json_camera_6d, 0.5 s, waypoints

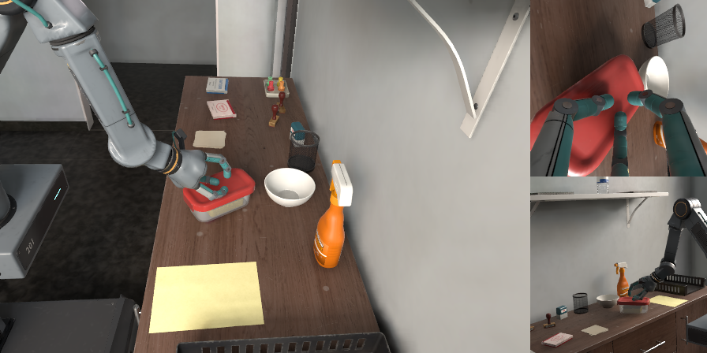R -107 13 909, 57 29 77, 80 2 -61, 23, tips 0 -16 144, 19 11 146, -16 12 146. Camera 657, 6 -79 -61
{"arm": {"position": [-0.107, 0.013, 0.909], "rotation": [0.192, -0.957, 0.218, 0.795, 0.022, -0.606], "gripper": 0.023, "thumb": [0.000, -0.016, 0.144], "index": [0.019, 0.011, 0.146], "middle": [-0.016, 0.012, 0.146]}}

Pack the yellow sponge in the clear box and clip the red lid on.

{"arm": {"position": [-0.103, -0.012, 0.887], "rotation": [0.200, -0.954, 0.224, 0.797, 0.025, -0.604], "gripper": 0.033, "thumb": [0.000, -0.029, 0.149], "index": [0.019, 0.011, 0.146], "middle": [-0.021, 0.010, 0.147]}}
